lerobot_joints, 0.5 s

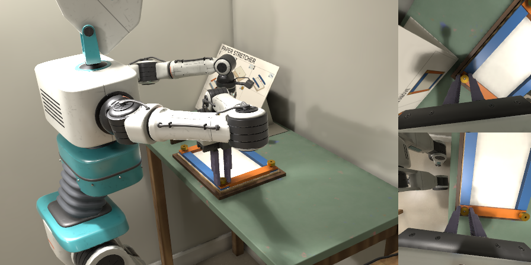R joints 102 63 -107 134 -91 82 -10, 323 -238 47, 0 0 -100, 99 -16 0, 25. L joints 78 4 -73 64 73 -99 10, 531 1 48, 0 0 -100, -74 -67 0, 23. Torso joints 339. Base. Camera -365 -1206 771, 49 76 -43, 82 -56 -7
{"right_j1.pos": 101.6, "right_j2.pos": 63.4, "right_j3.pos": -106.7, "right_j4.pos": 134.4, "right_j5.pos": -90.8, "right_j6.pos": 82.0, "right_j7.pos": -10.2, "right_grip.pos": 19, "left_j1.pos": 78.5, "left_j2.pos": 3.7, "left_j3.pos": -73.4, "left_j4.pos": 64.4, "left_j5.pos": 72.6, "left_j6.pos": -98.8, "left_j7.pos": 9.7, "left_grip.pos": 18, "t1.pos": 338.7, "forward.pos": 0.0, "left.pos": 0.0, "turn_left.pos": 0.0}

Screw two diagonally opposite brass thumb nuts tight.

{"right_j1.pos": 102.0, "right_j2.pos": 63.4, "right_j3.pos": -107.1, "right_j4.pos": 134.2, "right_j5.pos": -90.4, "right_j6.pos": 81.9, "right_j7.pos": 56.1, "right_grip.pos": 13, "left_j1.pos": 81.2, "left_j2.pos": 4.3, "left_j3.pos": -78.1, "left_j4.pos": 64.3, "left_j5.pos": 77.2, "left_j6.pos": -96.2, "left_j7.pos": -56.2, "left_grip.pos": 14, "t1.pos": 337.7, "forward.pos": -0.2, "left.pos": 0.0, "turn_left.pos": 0.0}
